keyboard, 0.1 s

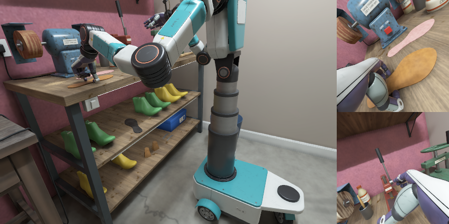R -134 -56 1259, -87 47 -17, -27 -17 95, 93, tips 15 -10 122, 21 103 119, 4 105 123, -13 105 119, -28 101 98. L -361 182 778, 0 100 0, 86 0 -50, 23, tips 16 -18 107, 16 -78 105, 6 -34 79, -8 -30 71, -17 -31 64. Camera 1021, -2 41 91, 100 6 0

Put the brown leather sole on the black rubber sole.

L> r2 x15 thumb 0 -2 -1 index 0 2 -1 little 0 0 -1
